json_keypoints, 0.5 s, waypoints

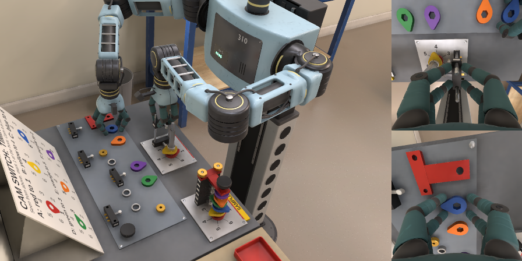R 413 -210 20, 0 0 -100, -98 21 0, 35, tips 19 -25 131, 19 25 131, -19 26 131, -19 -25 131. L 310 -66 110, 0 0 -100, -13 -99 0, 14, tips 19 15 131, 19 -15 130, -19 -14 131, -19 15 131. Camera 853 699 887, -50 -56 -65, -79 60 9
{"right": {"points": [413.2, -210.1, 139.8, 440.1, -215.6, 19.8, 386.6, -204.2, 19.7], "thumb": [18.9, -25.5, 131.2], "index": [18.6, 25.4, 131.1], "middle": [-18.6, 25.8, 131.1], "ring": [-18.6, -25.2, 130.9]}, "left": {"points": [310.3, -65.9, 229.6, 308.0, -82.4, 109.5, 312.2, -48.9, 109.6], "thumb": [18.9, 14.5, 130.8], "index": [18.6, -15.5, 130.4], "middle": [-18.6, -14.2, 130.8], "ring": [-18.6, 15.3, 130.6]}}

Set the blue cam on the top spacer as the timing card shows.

{"right": {"points": [413.2, -210.6, 137.5, 441.0, -216.2, 17.6, 385.7, -204.4, 17.5], "thumb": [17.9, -26.5, 131.2], "index": [18.6, 26.1, 131.2], "middle": [-18.6, 25.7, 130.6], "ring": [-18.6, -25.1, 131.0]}, "left": {"points": [310.5, -65.8, 187.6, 309.1, -75.9, 67.6, 311.7, -55.6, 67.7], "thumb": [18.9, 10.0, 129.4], "index": [18.6, -7.1, 127.4], "middle": [-18.6, -4.2, 126.8], "ring": [-18.6, 5.3, 127.4]}}
